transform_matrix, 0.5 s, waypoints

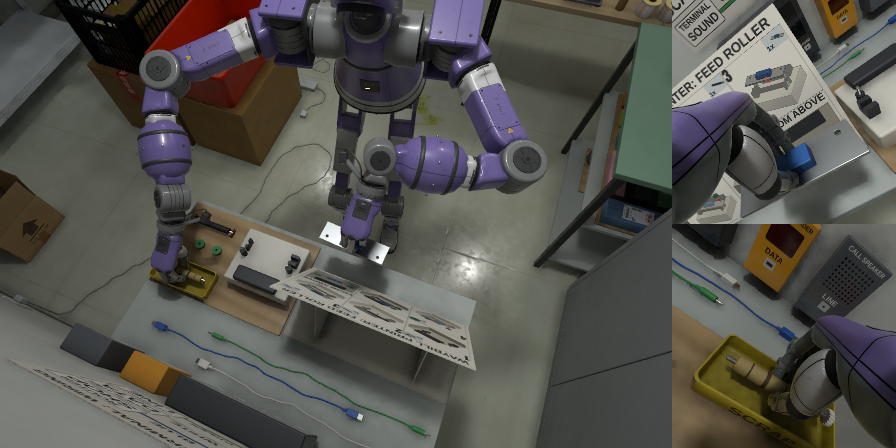R 605 -393 50, 7 -1 -100, 98 -17 7, 13, tips 16 31 124, 24 59 126, 6 60 125, -10 43 55. L 479 44 166, 7 -1 -100, -98 18 -7, 18, tips 14 -29 124, 23 -62 125, 7 -63 126, -10 -43 55. Base. Camera 887 151 1086, -43 -15 -89, -22 97 -6
right matrix: 0.168 0.983 0.073 0.605 0.986 -0.168 -0.012 -0.393 0.000 0.074 -0.997 0.050; gripper: 0.013; thumb: 0.016 0.031 0.124; index: 0.024 0.059 0.126; middle: 0.006 0.060 0.125; ring: -0.010 0.043 0.055
left matrix: -0.179 -0.981 0.068 0.479 -0.984 0.179 -0.012 0.044 0.000 -0.069 -0.998 0.166; gripper: 0.018; thumb: 0.014 -0.029 0.124; index: 0.023 -0.062 0.125; middle: 0.007 -0.063 0.126; ring: -0.010 -0.043 0.055
base: 0.000 0.000 0.000

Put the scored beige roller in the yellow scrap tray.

right matrix: 0.168 0.983 0.075 0.605 0.986 -0.168 -0.013 -0.393 -0.001 0.076 -0.997 0.030; gripper: 0.001; thumb: 0.018 0.046 0.119; index: 0.022 0.050 0.123; middle: 0.006 0.054 0.122
left matrix: -0.179 -0.981 0.068 0.478 -0.984 0.179 -0.012 0.044 0.000 -0.069 -0.998 0.167; gripper: 0.004; thumb: 0.016 -0.055 0.114; index: 0.022 -0.050 0.120; middle: 0.006 -0.049 0.120
